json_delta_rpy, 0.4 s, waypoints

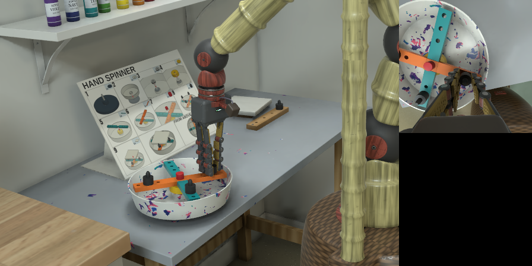R 401 164 91, 4 5 -100, -6 -100 -5, 23. Base. Camera -615 1110 703, 70 -63 -35, -69 -72 -8

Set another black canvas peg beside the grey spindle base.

{"arm": {"position": {"x": -0.2, "y": -0.5, "z": -4.7}, "rotation": {"roll": -2.7, "pitch": -0.9, "yaw": 51.3}, "grip": 0.00}, "base": {"forward": 0.0, "left": 0.1, "turn_left": 0.0}}
